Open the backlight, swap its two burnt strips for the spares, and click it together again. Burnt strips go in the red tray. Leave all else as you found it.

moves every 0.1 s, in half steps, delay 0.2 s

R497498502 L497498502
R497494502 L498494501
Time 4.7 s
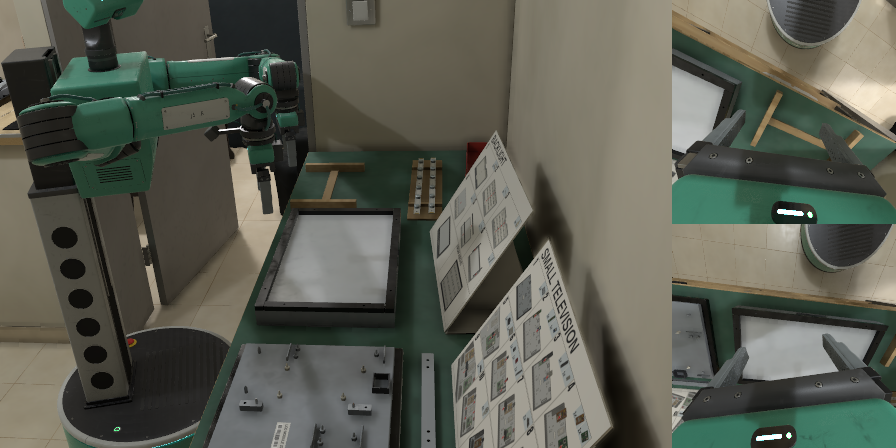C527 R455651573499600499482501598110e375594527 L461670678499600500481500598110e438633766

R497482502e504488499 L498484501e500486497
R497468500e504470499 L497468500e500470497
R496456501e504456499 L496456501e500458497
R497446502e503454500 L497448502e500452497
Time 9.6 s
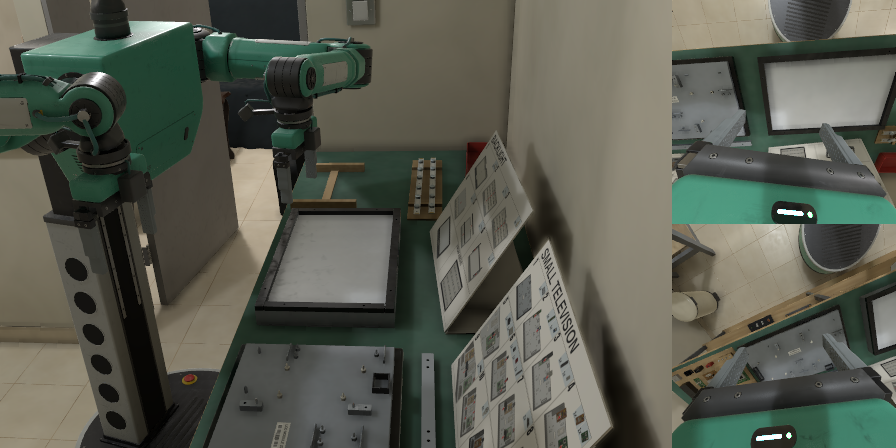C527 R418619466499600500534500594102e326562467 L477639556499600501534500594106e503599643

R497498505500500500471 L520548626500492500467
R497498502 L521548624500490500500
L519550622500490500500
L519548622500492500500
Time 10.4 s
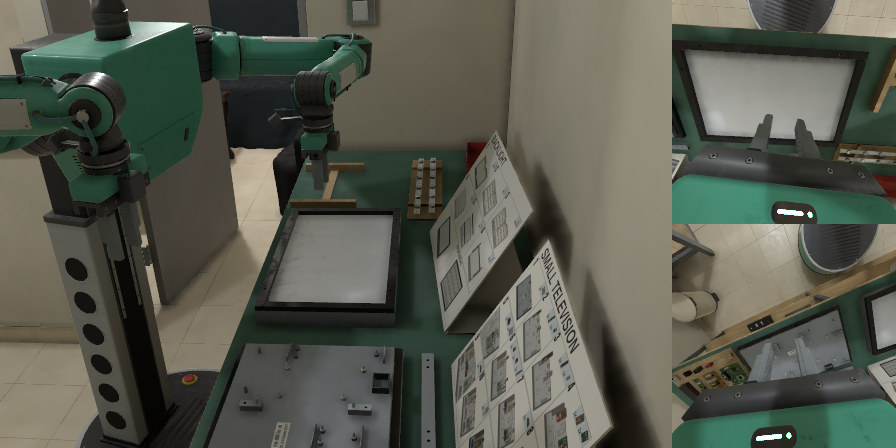C527 R418619467499600500534500594033e325562467 L485658604500600500522500598033e503608696

L521548621502492499500
L519544615502490499500
L513536591
L509524564500496500500
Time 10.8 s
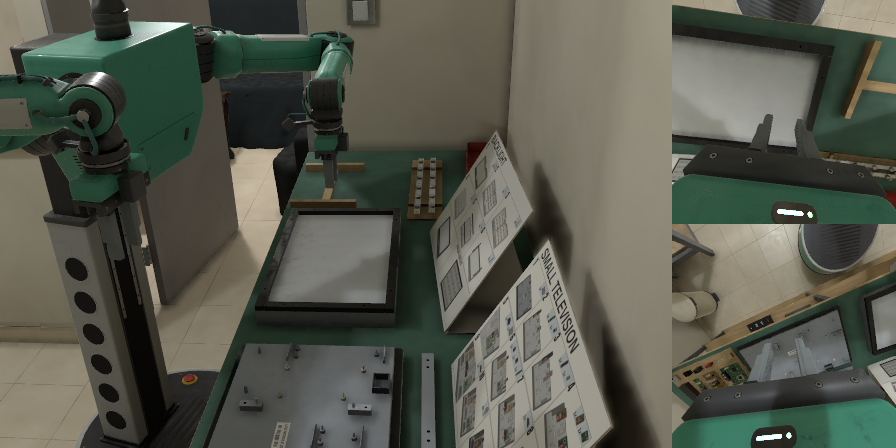C527 R418619467499600500534500594033e325562467 L490669631500600500515500599033e490611723

L505512532
hold
hold
L498498501
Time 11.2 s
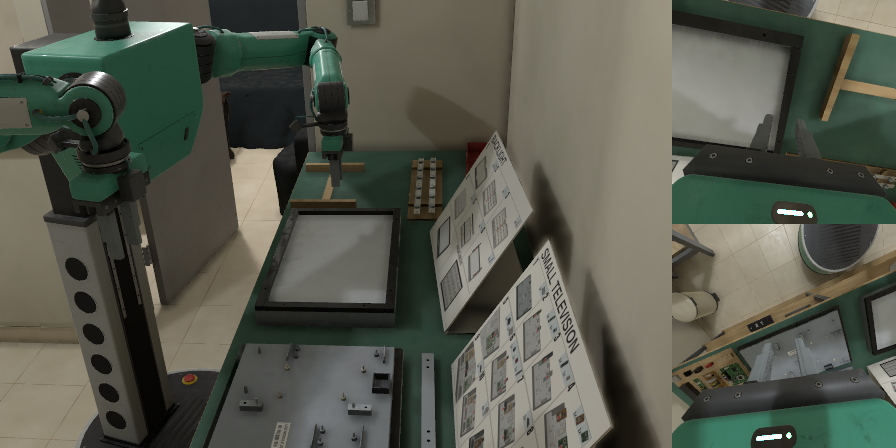C527 R418619467499600500534500594033e326562467 L492675645500600499511501599033e480611737

hold
hold
hold
R495496504 L498496504
hold
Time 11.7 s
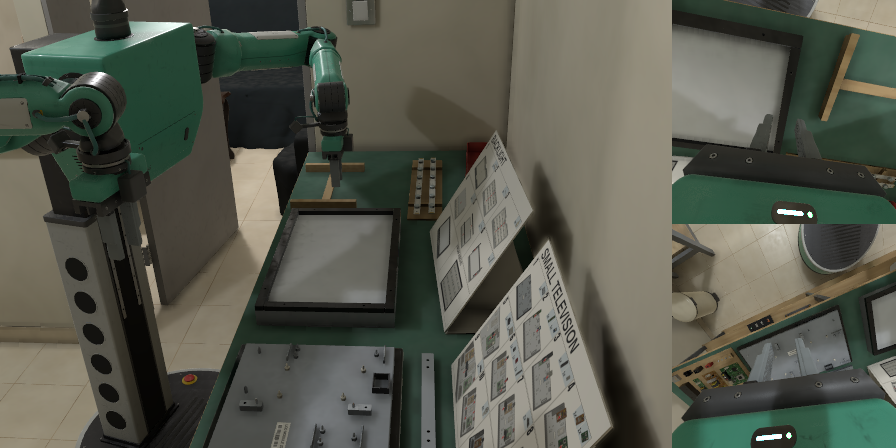C527 R418619467499600500534500594033e326562467 L492675645500600500512500599033e480611737

L498498501
hold
hold
hold
R497502502
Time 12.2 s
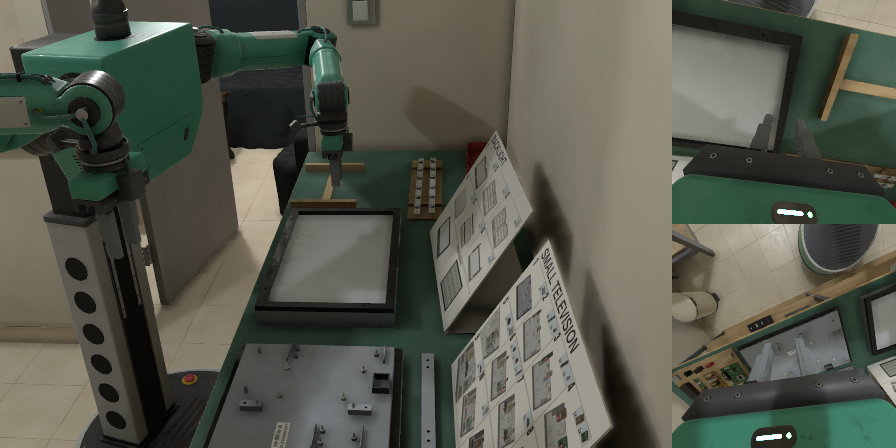C527 R418619467499600500534500594033e325562468 L492675645500600500512500599033e480611737

R498508501502502499500
R499516498503504498500e501524489
R500526497506506498500e502540483
R503536498508506497500e504550482
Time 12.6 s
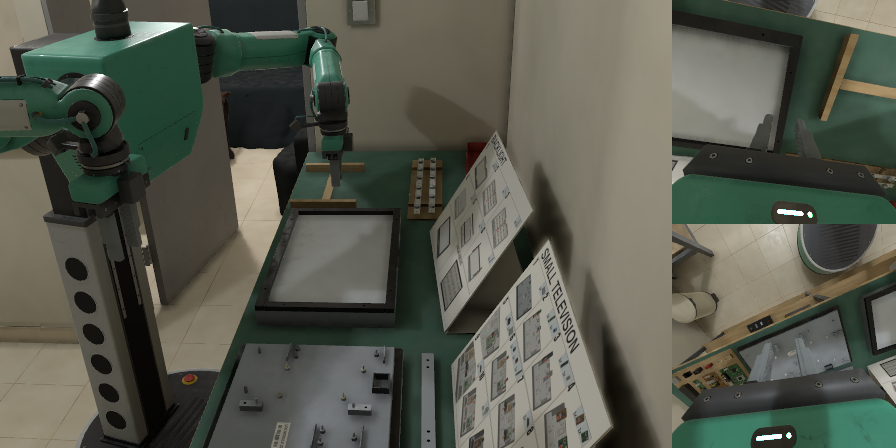C527 R418620467500600501535499594033e325562467 L492675645500600500512500599033e480611737

R506546498509508498500e504562479
R512554503509508498500e512572476
R517562509510508497500e519584475
R525568516512506499500e526590475
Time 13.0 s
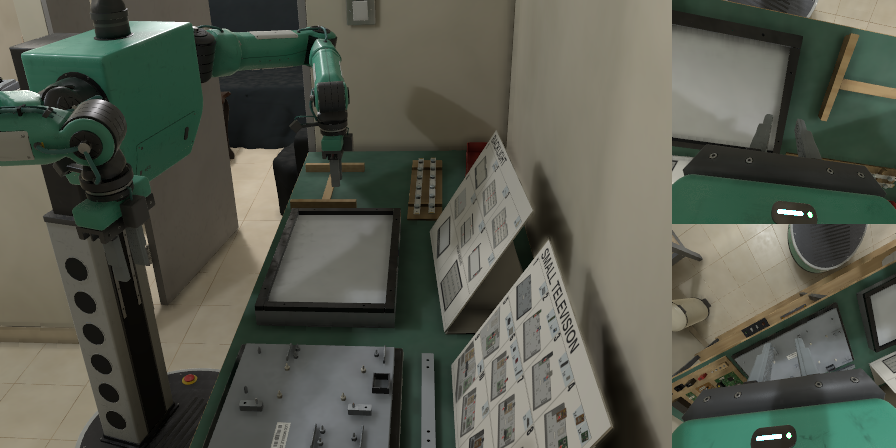C527 R419629466501600507540493591033e325572464 L492675645500600500512500599033e480611737

R534572524513504500500e536596474
R543576535513504500500e548600477
R554576546512502499500e558602480
R561574559510498500500e572596485
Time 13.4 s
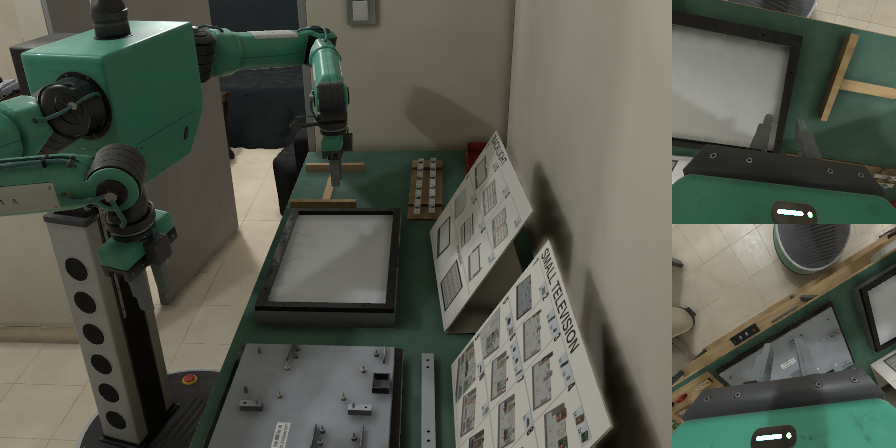C527 R426644470502599516544485589033e330590459 L492675645500600500512500599033e480611737

R570568570508494501500e588594489
R574564579504492502500e598586495
R578558586501490502500e607572500
R578548594500488500500e615560507
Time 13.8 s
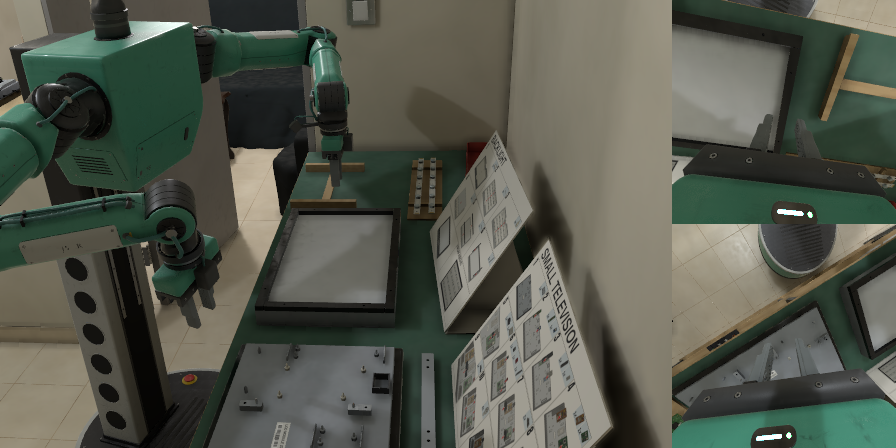C527 R440660482501597523542478588033e345610456 L492675645500600500512500599033e480611737

R578538599498486501500e615550511
R573530600494486499500e619540519
R569524598492484499500e617528523
R561518594489484499500e612516527
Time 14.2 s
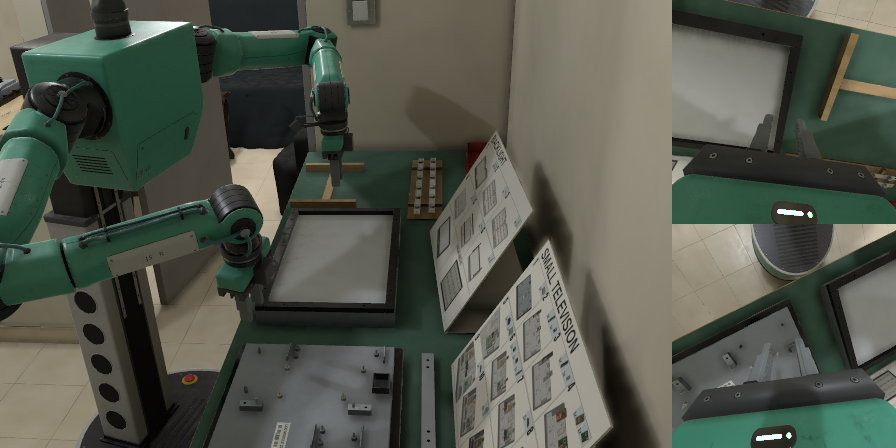C527 R457671502497597523534480592033e368624457 L492675645500600500512500599033e480611737

R555510589488484497500e606506529
R548506581486484495500e597500530
R541504572486486495500e589494532
R534500563486488495500e577490531
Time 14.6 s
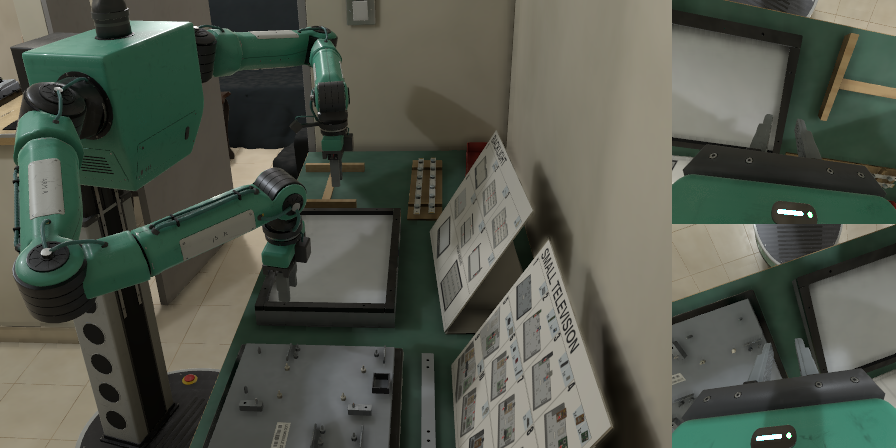C527 R470674521496599514523488597033e392627462 L492675645500600500512500599033e480611737

R529498553489490496500e565490528
R522498544491492495500e553490525
R516498533492492496500e540490519
R510498523495494497500e530492515
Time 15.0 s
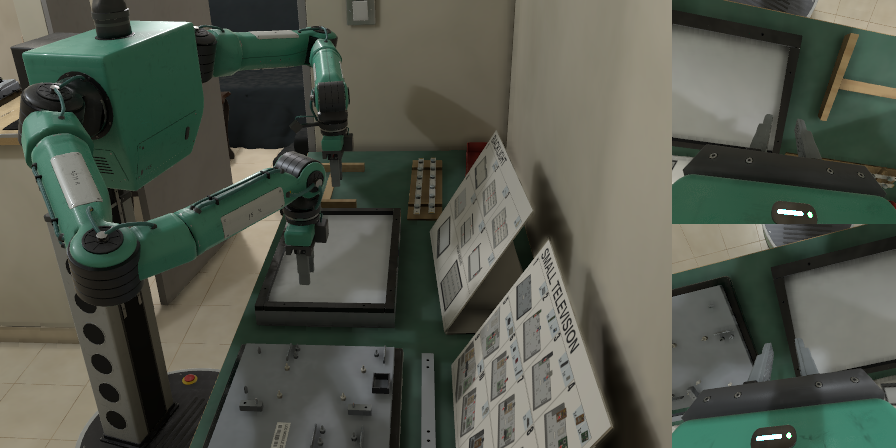C527 R478675534498600504514496599033e409626469 L492675645500600500512500599033e480611737

R504498512
R500498503499500498500
R497498500 L497498500
hold
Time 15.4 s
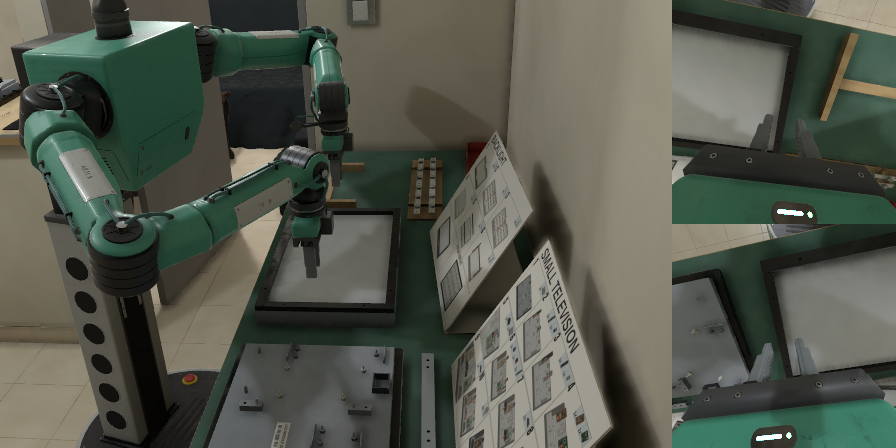C527 R480675538500600500511500599033e415624472 L492675645500600500512500599033e480611737

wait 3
R498500497
hold
hold
R499498498
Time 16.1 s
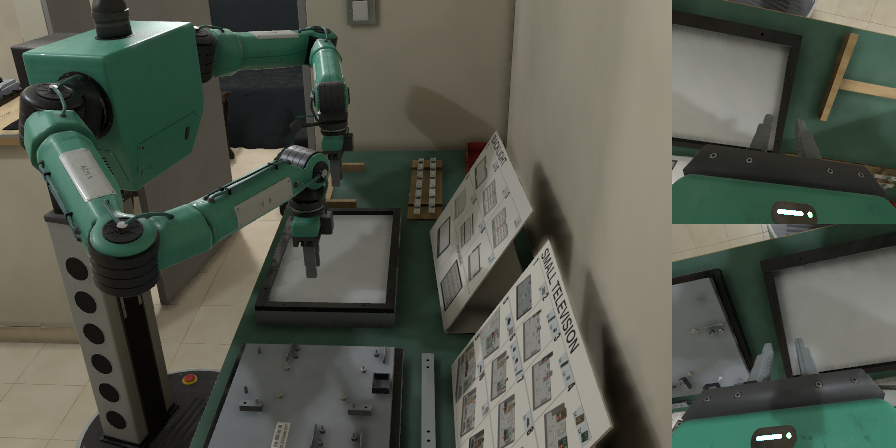C527 R480675538500600500511500599033e415624472 L492675645500600500512500599033e480611737

hold
R499502498 L498502501
R502518496 L503518500500498500500
R508538494 L509538498
R511548494 L512550499
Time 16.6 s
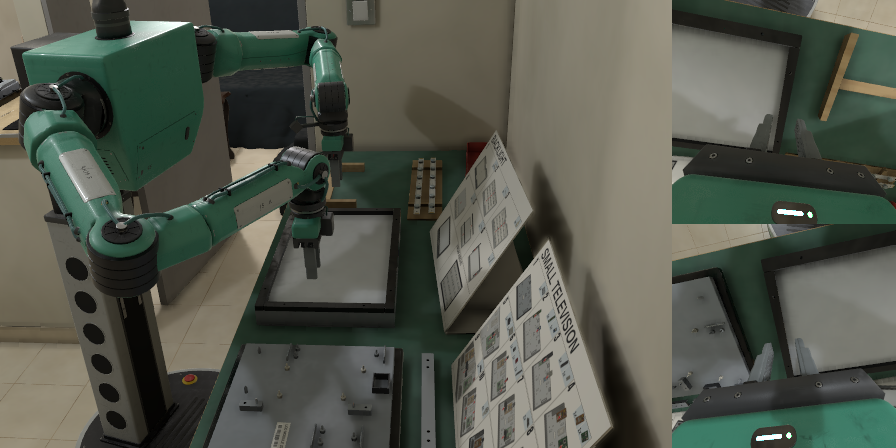C527 R480676537500600500511500599033e415624472 L492676646500600500511500599033e480611737

R511552491 L513552497
R509550493 L512552499
R508548494 L509548498500498500500
R505542496 L504542499
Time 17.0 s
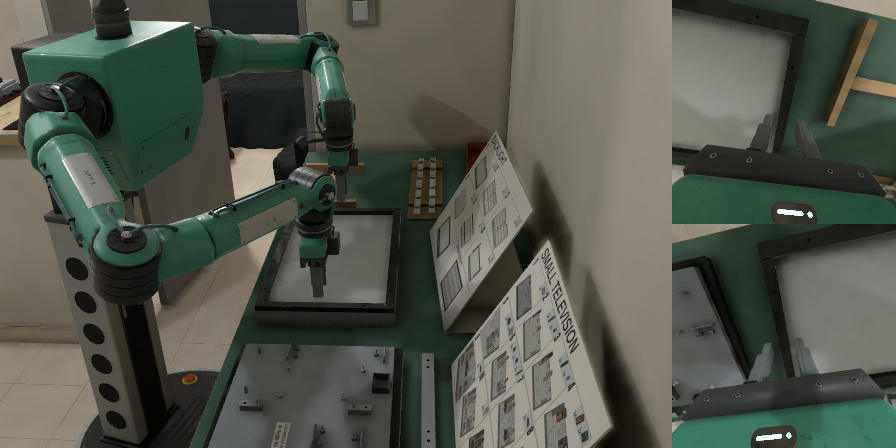C527 R483686536500600500511500599033e415628473 L495687645500600500511500599033e480614736

R502534499 L502534499
R497518500 L498520501
R497504500
hold
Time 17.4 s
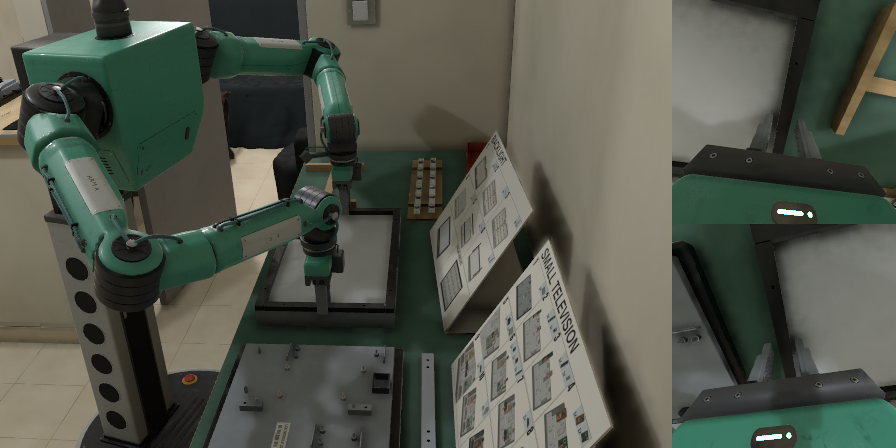C527 R484695535500600500511500599033e414632475 L497695645500600500510500600033e481618734

hold
R497498500500500500467 L499498498500500500467
hold
hold
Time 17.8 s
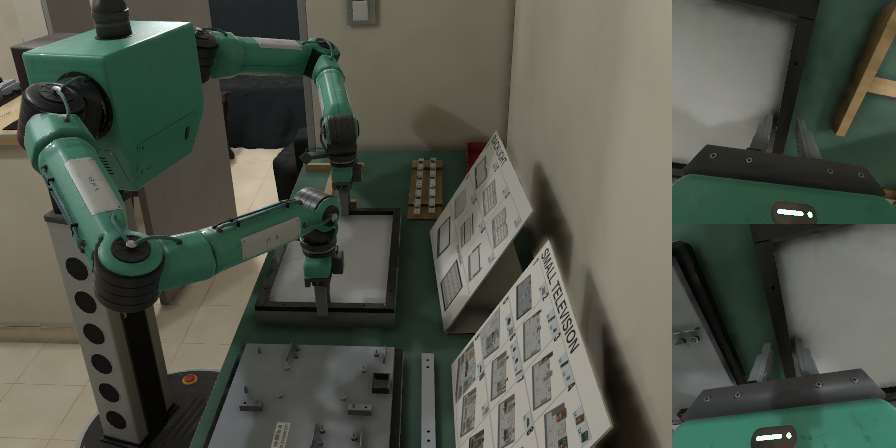C527 R484695535500600500511500599033e414633475 L496696645500600500510500600033e481619734

R499498498
R499492498 L497492500
R499484498 L497484500
R498478497 L497476500
R497478500 L497476500
